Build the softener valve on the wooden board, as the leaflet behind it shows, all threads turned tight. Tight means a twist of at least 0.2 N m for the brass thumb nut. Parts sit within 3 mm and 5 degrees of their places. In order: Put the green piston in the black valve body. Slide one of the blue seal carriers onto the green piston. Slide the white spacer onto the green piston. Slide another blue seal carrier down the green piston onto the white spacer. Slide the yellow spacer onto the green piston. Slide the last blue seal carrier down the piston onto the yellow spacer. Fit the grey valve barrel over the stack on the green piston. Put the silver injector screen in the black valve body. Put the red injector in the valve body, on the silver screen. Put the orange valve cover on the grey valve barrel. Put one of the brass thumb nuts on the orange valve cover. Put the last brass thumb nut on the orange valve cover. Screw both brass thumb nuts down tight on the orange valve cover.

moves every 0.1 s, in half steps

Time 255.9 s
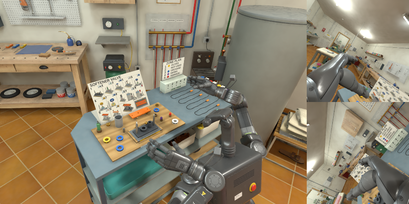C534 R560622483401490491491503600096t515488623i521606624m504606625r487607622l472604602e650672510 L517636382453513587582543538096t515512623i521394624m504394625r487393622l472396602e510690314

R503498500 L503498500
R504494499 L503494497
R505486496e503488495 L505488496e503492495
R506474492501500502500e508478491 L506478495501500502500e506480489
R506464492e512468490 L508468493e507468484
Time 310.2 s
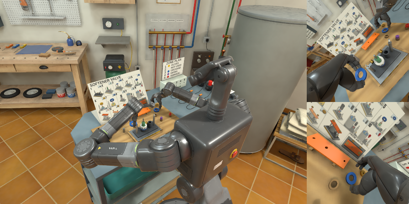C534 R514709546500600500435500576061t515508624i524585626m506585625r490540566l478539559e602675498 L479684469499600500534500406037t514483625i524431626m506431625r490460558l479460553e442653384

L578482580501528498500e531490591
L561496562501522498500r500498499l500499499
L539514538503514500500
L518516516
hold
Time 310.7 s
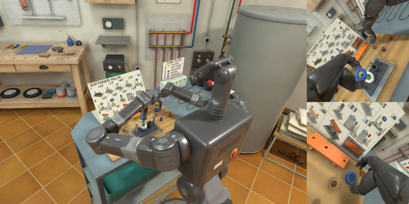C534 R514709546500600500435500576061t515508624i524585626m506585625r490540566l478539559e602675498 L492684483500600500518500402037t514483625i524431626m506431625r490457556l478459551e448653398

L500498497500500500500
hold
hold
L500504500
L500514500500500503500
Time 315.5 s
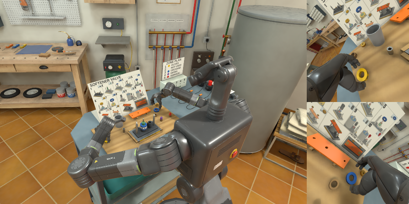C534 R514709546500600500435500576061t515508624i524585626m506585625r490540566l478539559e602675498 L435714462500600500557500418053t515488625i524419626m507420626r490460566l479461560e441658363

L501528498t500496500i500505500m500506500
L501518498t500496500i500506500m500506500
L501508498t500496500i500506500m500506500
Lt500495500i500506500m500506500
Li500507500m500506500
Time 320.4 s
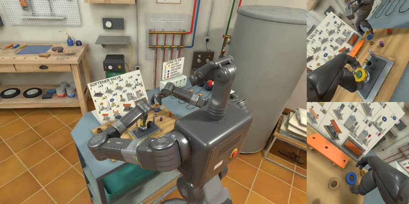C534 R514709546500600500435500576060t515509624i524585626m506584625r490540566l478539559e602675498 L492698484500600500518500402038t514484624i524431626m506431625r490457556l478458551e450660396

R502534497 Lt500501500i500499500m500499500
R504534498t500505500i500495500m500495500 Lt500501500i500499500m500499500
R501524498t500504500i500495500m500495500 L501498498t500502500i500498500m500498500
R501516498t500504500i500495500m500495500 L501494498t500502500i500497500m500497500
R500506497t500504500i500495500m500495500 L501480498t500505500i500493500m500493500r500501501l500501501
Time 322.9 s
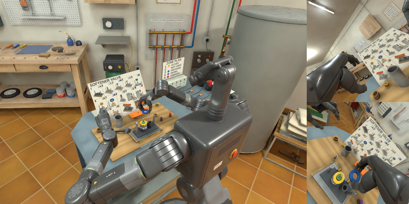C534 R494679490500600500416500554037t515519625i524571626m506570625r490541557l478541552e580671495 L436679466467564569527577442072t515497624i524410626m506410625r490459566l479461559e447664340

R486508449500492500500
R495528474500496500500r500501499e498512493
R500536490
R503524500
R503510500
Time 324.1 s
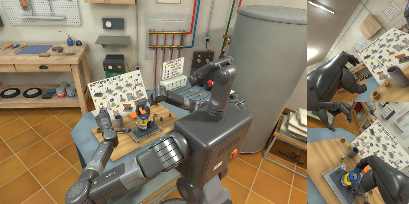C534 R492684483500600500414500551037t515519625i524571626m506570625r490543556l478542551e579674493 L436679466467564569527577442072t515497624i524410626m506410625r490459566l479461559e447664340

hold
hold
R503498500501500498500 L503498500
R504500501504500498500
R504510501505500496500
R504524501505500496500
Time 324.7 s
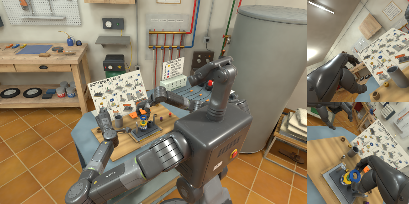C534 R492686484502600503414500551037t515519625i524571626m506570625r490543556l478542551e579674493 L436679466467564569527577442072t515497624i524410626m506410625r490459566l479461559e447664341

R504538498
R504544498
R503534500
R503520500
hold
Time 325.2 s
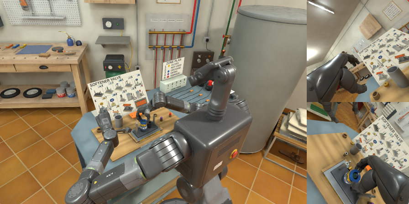C534 R492694483502600503414500551037t515519625i524571625m506570625r490543556l478542551e581677491 L436679466467564569527577442072t515497624i524410626m506410625r490459566l479461559e447664341

hold
hold
R503494502
R502490501
R502490501
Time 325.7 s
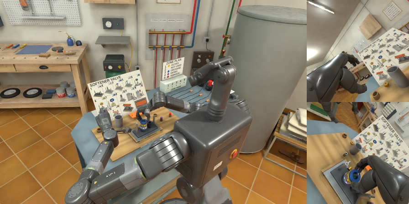C534 R492693484502600503414500551037t515519625i524571626m506570625r490543556l478542551e581677492 L436679466467564569527577442072t515497624i524410626m506410625r490459566l479461559e447664341

hold
hold
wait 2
R503498500504500498500
R502498497507500498500
R502498497507500498500
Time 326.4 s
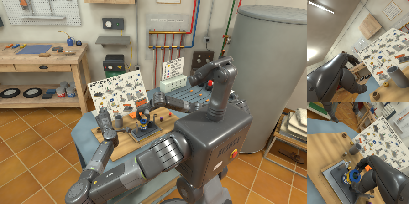C534 R492693483504600506414500551037t515519625i524571626m506570625r490543556l478542551e580677492 L436679466467564569527577442072t515497624i524410626m506410625r490459566l479461559e447664341

R502500497504500498500
R503502500
R503504500
R503504500
R503502500
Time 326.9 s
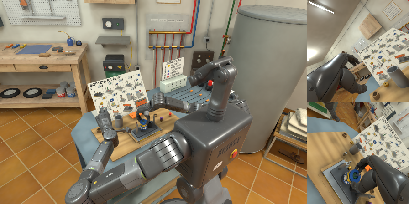C534 R492694483504600508414500551037t515519625i524571626m506570625r490543556l478542551e580677491 L436679466467564569527577442072t515497624i524410626m506410625r490459566l479461559e447664341

R504502501
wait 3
R502500501
hold
hold
R503498500
hold
hold
Rt501509499i499496500m500496499 L506502512492500497500
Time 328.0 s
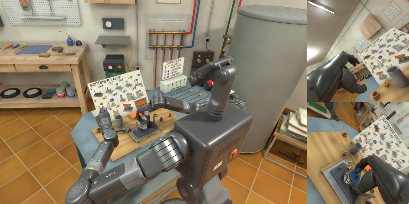C534 R492694483504600508414500551037t515519625i524571625m506570625r490543556l478542551e580677491 L436679466467564569528576442072t515497624i524410626m506410625r490459566l479461559e447664341

Rt500501500i500500501m500499500 L511506526485500493500
Rt500499500i500501500m500501500 L516508542475498486500e476478557
Rt500499500i500501500m500502500 L520512553468498483500
Rt500498500i500502499m500502500 L521514559463498482500
R503494500t500497500i500503500m500503500 L522518560463500482500
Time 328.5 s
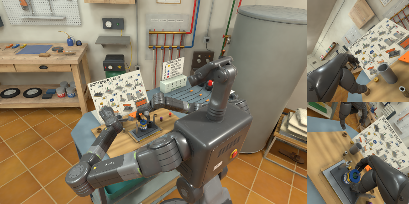C534 R492694484505600508414500551042t515516625i524574626m507573626r490543556l478542551e580677491 L440684478476583550537555425072t515497624i524410626m506410625r490459566l479461559e442660356

R504478501t500493500i500509500m500509500r500500503l501498502 L522516557463500482500
R508460503t500495500r500499504l500499503 L522516557463498482500
R521456516499504502500t500498500r500498507l500498506 L522516557463498482500
R539464535499508502500l500499504 L522518560462498481500
R559490555499512502500r500500503 L522518560463498482500
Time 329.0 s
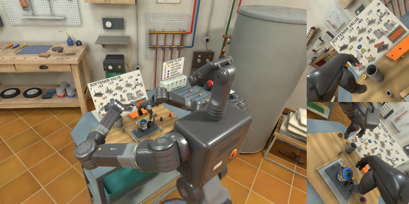C534 R497686488504600507416499554055t515511625i524582626m507581626r490541563l478540557e581674494 L445689492491598519544521413072t515497624i524410626m506410625r490459566l479461559e442655381

R573510569498514503500r500500502l501500502e581504522 L523516558465498483500
R581522575496516502500i500499500r500500502e597506519 L520514546471500485500
R581522575496516502500l500500502 L514508531480500490500
R581522572498516503500r500500502 L506504515489500494500
R579524571498516503500
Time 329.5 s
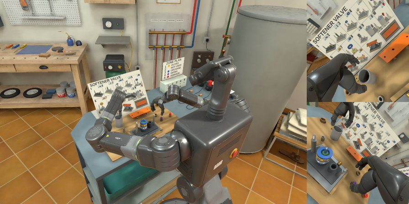C534 R517692507502600503424499565055t515511625i524582626m507582626r490541566l478539559e604676497 L449693500500600500546500411072t515497624i524410626m506410625r490459566l479461559e448651400

R578522572498516503500
R578522575496516502500
R578524575496516502500 L501498498
R575526570498516503500
R558530552499512502500
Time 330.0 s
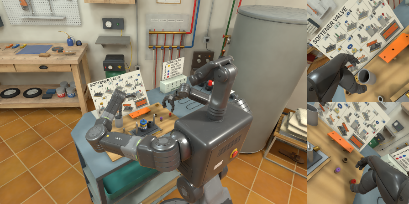C534 R537699526500600500434500575055t515511625i524582626m507582626r490541566l478539559e626674496 L449693500500600500546500411072t515497624i524410626m506410625r490459566l479461559e448651400

R538534532500508500500
R516524512500504500500
R505510504
hold
hold
R500496497
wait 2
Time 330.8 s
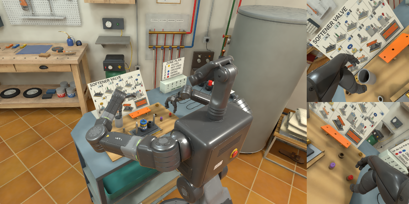C534 R540704529500600500436500577055t515511625i524581626m507582626r490541566l478539559e631674494 L449693500500600500546500411072t515497624i524410626m506410625r490459566l479461559e448651400

R496496495 L495498496
hold
hold
hold
R500498497 L501514496t500498500m500502500
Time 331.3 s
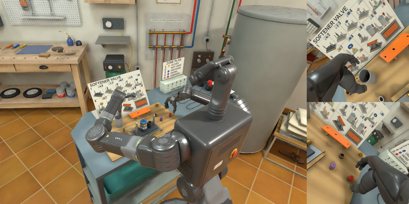C534 R539703529500600500436500577055t515511625i524581626m507582626r490541566l478539559e631674494 L449693500500600500546500411072t515497624i524410626m506410625r490459566l479461559e448651400

L501532496t500495500i500503500m500505500
L500542497499498502500t500495500e504514498
L501538498t500495500i500503500m500505500e504512501
L501532498t500495500i500504500m500505500e504510501
L500522497t500496500m500505500
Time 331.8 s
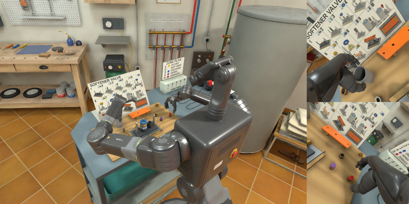C534 R539703529500600500436500577055t515511625i524581626m507582626r490541566l478539559e630674494 L449702500500600499546500411060t515490624i524414626m506417626r490459566l479461559e449654399

L500508497t500496500i500504500m500505500
Lt500496500i500504500m500505500
Lt500496500i500504500m500505500
Lt500501500i500505500m500501500
Li500505500
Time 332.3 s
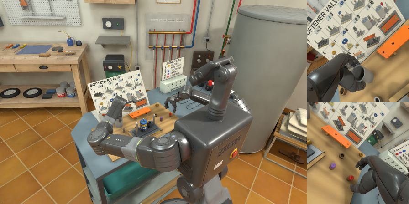C534 R539703529500600500436500577055t515511625i524581626m507582626r490541566l478539559e630674494 L449703500500600500546500411051t515487624i524420626m506422626r490459566l479461559e449655399

Li500505500
Lt500494500i500502500m500503499
L500494497t501481498i499507499m500509498r500500498l500499498
L504474495t502470494i498513497m500514496r500500497l501500497
L513450493502502501500t503468492i498516496m500515495r500500497l501500497
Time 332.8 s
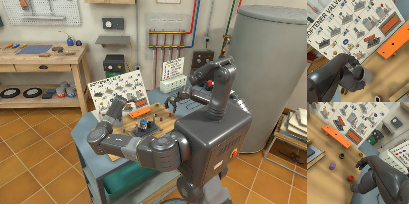C534 R539703529500600500436500577055t515511625i524581626m507582626r490541566l478539559e630674494 L449700499499600500546500411047t515485624i524423625m506424625r490459563l479461557e449654399

L537432485502506501500t503467492i498517497m500517495r500500497l501500497
L558430477500510500500t502468492i498517497r500500497
L573430470498514499500r500500497l500500498
L579430470498514499500r500500497l500500498
L581432469500514500500e493472502
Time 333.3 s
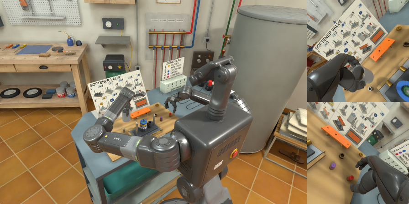C534 R539703529500600500436500577055t515511625i524581626m507582626r490541566l478539559e630674494 L465683493499600500537500407047t515485624i524423625m506424625r490460559l479461553e446649397

Re500494503 L581430469501514498500r500499497l500499498
L580432468498514499500
L580432468498514499500
L577438468500514500500
L572446472500512500500r499499499l500499499
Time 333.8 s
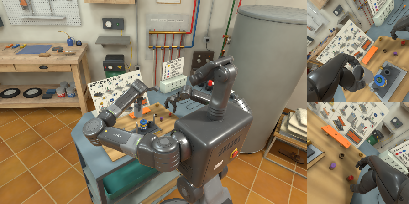C534 R539703529500600500436500577055t515511625i524581626m507582626r490541566l478539559e631673494 L485667486499600501526501403047t515485625i524423625m506424625r490459557l479460552e446642400

L555474477498510499500
L538508484498508499500
L519528489
L506532495
L500522497
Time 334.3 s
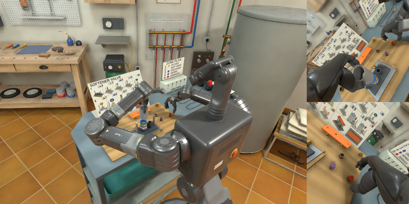C534 R539703529500600500436500577055t515511625i524581626m507582626r490541566l478539559e631674494 L492670484499600500522500402047t515485625i524423625m506424625r490458556l478459551e448643402

hold
hold
hold
Rt500505500i500494500m500494500 L499502494
Rt500511500i500489500m500488500 L499508494
Rt500511500i500494500m500493500 L499526494
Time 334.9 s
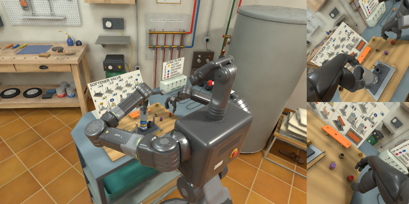C534 R539703529500600500436500577040t515518625i524574626m507573626r490541566l478539559e631674494 L492672483500600500522500402047t515485625i524423625m506424625r490458556l478459551e447645401

Rt500504499i500494499m500494499 L498540496
Rm500499499 L500552497
Rt500503499i499495499m500497499r500500499l501500500 L500556497e500524490
Rt500501500i500499500m500499500r500499500 L500558497
Rt500501500 L500556497
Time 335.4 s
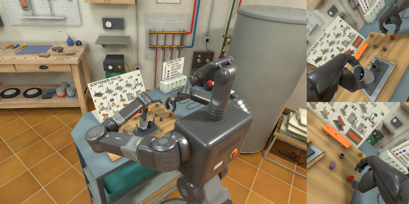C534 R539703529500600500436500577031t515523624i524569625m506570625r490540566l479540559e631674495 L492686483500600500522500402047t515485625i524423625m506424625r490458556l478459551e448651399

Rt500507499i500497500m500497500r500500498l500500499 L500554497
Rt500501500i499500500m500500501r500501500l500499500 L500552497
Rt500506499i500497499m500497499r500500499l500500499 L500540497
Rt500498501i500502500m500502500r500500501l500500501 L500524497
L500510497
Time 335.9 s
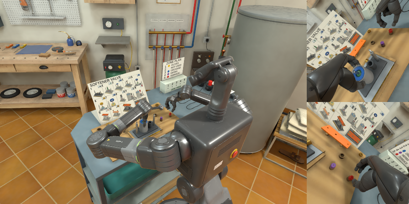C534 R539703529500600500436500577025t515527624i524567625m506568624r490540565l479539559e631674495 L492697483500600500522500402047t515485625i524423625m506424625r490458556l478459551e449657397

Rm500502501
hold
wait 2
Lt501475495i499513498m500513497r500499500
L501498496t500491499i500504499m500504499
Lt500501500i500499500m500499500r500501500
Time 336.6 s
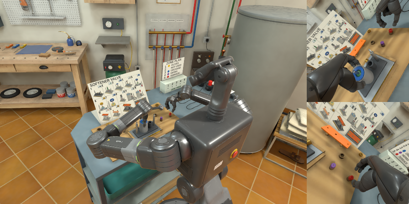C534 R539703529500600500436500577030t515524624i523569625m507570625r490540566l479539560e631674495 L492697483500600500522500402048t515486624i524422625m506423625r490457556l478459551e449657397

L500498497t500501500m500499500r500501500
Lt500502500i499498500m500499500
Lt500502500i499498500m500498500
Lt500505500i500494500m500494500r500500501l500501501
L500494497t500507500i500492500m500491500r500502503l501502503
L500478497t500505500i500494500m500493500r500501506l501501505
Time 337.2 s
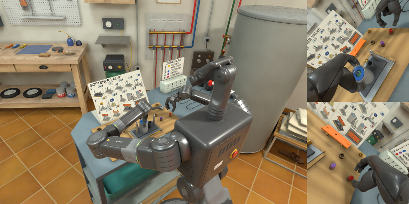C534 R539703529500600500436500577030t515524624i523569625m507570625r490540566l479539560e631674495 L492697483500600500522500402061t515492625i524415626m506416625r490459558l478460552e449657397

L500460497t500502500i500498500
L494446498500494500500r500500503l500500502
L488442499500488500500t500499500r500500502l500500502e494468511
L477454497500478500500r500500502e497472510
L467474497500470500500r500500502l500500502
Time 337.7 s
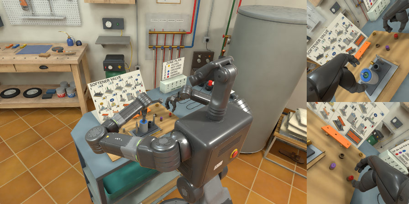C534 R539703529500600500436500577030t515524624i523569625m507570625r490540566l479539560e631674495 L490685483500600500529500404066t515494625i524413626m506413625r490460563l478460557e448651399

L460490497500464500500r500500502l500500502
L458496498502462501500r500500502
L458498498502460501500
L460498497500460500500
L460496497500462500500
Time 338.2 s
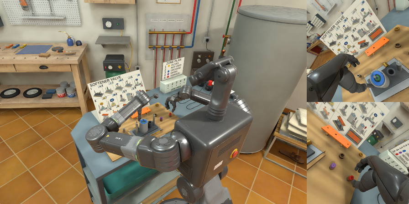C534 R539703529500600500436500577030t515524624i523569625m507570625r490540566l479539560e631674495 L480684483500600500557500418066t515494625i524413626m506413625r490460566l478461559e448651400

L461496498500462500500
L458498498500462500500
L458498498500462500500e504494511
L457496497502462501500e504492511
L460496497502462501500e506494512
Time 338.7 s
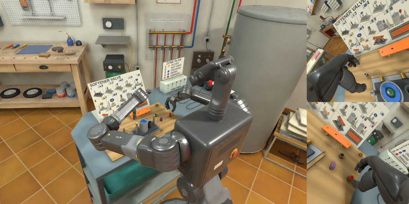C534 R539703529500600500436500577030t515524624i523569625m507570625r490540566l479539560e631674495 L469684483500600500583500444066t515494625i524413626m506413625r490460566l478461559e449651402

L462504496500464500500
L466512499500468500500
L471528498500474500500
L480544497500482500500
L488562496500490500500
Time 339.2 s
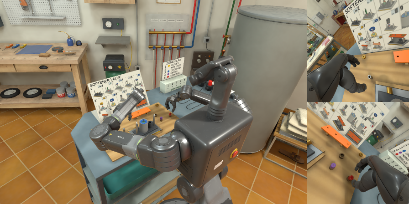C534 R539703529500600500436500577030t515524624i523569625m507570625r490540566l479539560e631674494 L461690483500600500595500468066t515494625i524413626m506413625r490460566l478461559e451653404

L494570498502494501500
L498564499
L500550497e505518496
L500526497
L500506497500500500500
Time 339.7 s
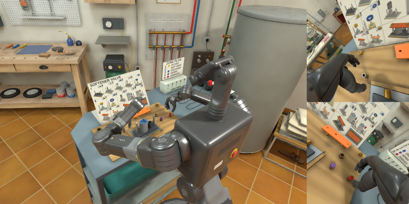C534 R539703529500600500436500577030t515524624i523569625m507570625r490540566l479539560e631674494 L460704483500600500595500470066t515494625i524413626m506413625r490460566l478461559e453659402

L500498497
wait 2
L500500497t500496500i500505500m500505500
L500504497
L500508497t500496500i500505500m500505500
L500508497t500496500i500505500m500505500
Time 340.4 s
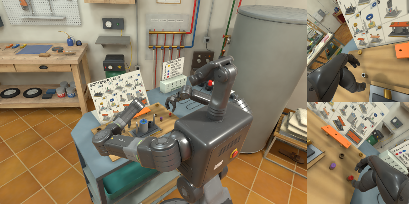C534 R539703529500600500436500577030t515524624i523569625m507570625r490540566l479539560e631674494 L460705483500600500595500470057t515490625i524418626m506417625r490460566l478461559e453660402

L500508497t500496500i500505500m500505500
L500508497t500496500i500505500m500505500
L500510497t500496500i500505500m500505500
L501510498t500496500i500505500m500505500
L501510498t500496500i500506500m500505500
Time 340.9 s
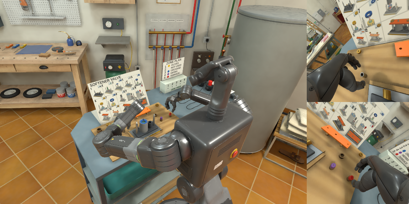C534 R539703529500600500436500577030t515524624i523569625m507570625r490540566l479539560e631674494 L460708483500600500595500470043t515484625i524426626m506425625r490460566l478461559e453661402

L500508497t500495500i500506500m500505500
L500508497t500495500i500506500m500505500
L500508497t500495500i500506500m500505500
L500508497t500495500i500506500m500505500
L500506497t500495500i500506500m500505500
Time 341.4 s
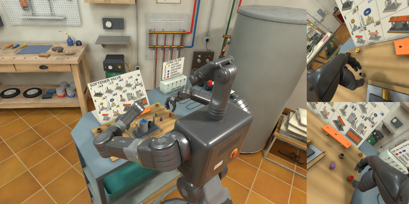C534 R539703529500600500436500577030t515524624i523569625m507570625r490540566l479539560e631674494 L460710483500600500595500470028t515477625i524435626m506433625r490460566l478461559e454662402

L500504497t500495500i500506500m500505500
L500504497t500495500i500506500m500505500
L500504497t500494500i500506500m500505500
Lt500494500i500506500m500505500
L500500497t500494500i500507500m500505500
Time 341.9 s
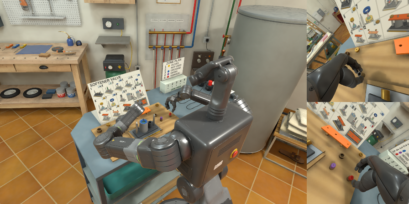C534 R539703529500600500436500577030t515524624i523569625m507570625r490540566l479539560e631674494 L460712483500600500595500470011t515469625i524445626m506441626r490460566l478461559e454663401

L500500497t500494500m500505500
Lt500497499i499503499m500501499
Lt500491497i498505498m500503498r500500499l501500500
Lt501484495i498507497m500506497r500500497l501500498
L501496498t503482494m500506497
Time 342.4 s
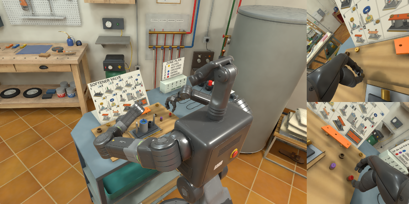C534 R539703529500600500436500577030t515524624i523569625m507570625r490540566l479539560e631674494 L460712483500600500595500470006t514468625i524450626m506444625r490460565l479460559e454663401

L501478498t504485495i499503498r500500497l501500497
L502454497500502500500r500500497
L510432500500506500500i499503498l500500498e488468506
L522420501500514500500i499503498r500500497l500500498e487462507
L539430505500524500500e493468512
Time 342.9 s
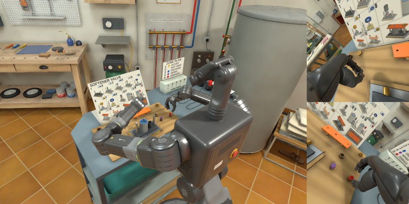C534 R539703529500600500436500577030t515524624i523569625m507570625r490540566l479539560e631674494 L461702483500600500594500467006t514468624i524450626m506444625r490460561l479460555e452658403

L555442507500532500500t504484495r500499497l500499498
L566452510500538500500
L569454512500540500500
L570456511500542500500i499504498r500499498l500499498
L570456511500542500500
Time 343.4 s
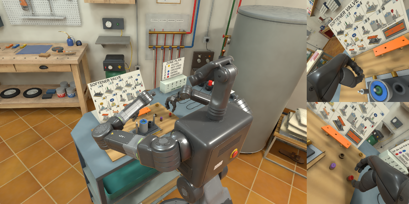C534 R539703529500600500436500577030t515524624i523569625m507570625r490540566l479539560e631674495 L478688487499600500578501437006t514468624i524450626m506444625r490459557l478459552e453653406

L570456511500542500500
L570458511500540497500t505484495i499503498r499499499e507476520
L568462509500540497500
L564468509500538500500
L555488507500534500500
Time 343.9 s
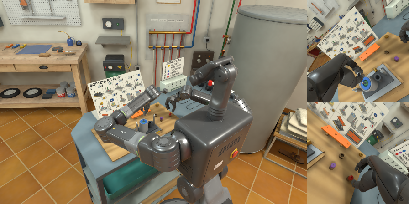C534 R539703529500600500436500577030t515524624i523569625m507570625r490540566l479539560e631674494 L495678490500600500551500414006t515468624i524450626m506444625r490458556l478458551e455648412

L544510506500526500500
L527540501501516498500
L516560499501510498500
L504562498
L501552498
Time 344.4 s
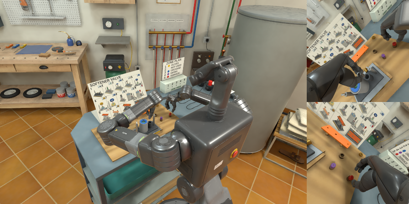C534 R539703529500600500436500577030t515524624i523569625m507570625r490540566l479539560e631674494 L502688491500600500538500408005t515467624i524450626m506444625r490458556l478458551e457654411

L500528497
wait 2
L500498497
hold
L500500497
L501502498504500498500e497498498
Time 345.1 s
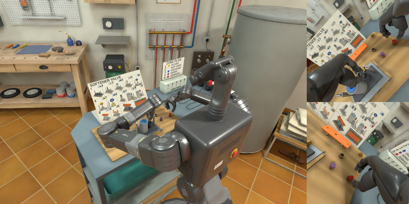C534 R539703529500600500436500577030t515524624i523569625m507570625r490540566l479539560e631674494 L502692491500600500538500408005t515467624i524450626m506444625r490458556l478458551e457656411

L501506498
L501512498
L500520497501500498500
L500524497t505485496r500499500
L500522497
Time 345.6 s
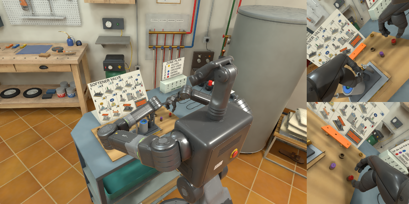C534 R539703529500600500436500577030t515524624i523569625m507570625r490540566l479539560e631674495 L503697491502600502538501408005t515467624i524450626m506444625r490458556l478458551e457658409

L500516497
L500508497
L500502497
Lt504484495i498504498
Lt504482494i498505498
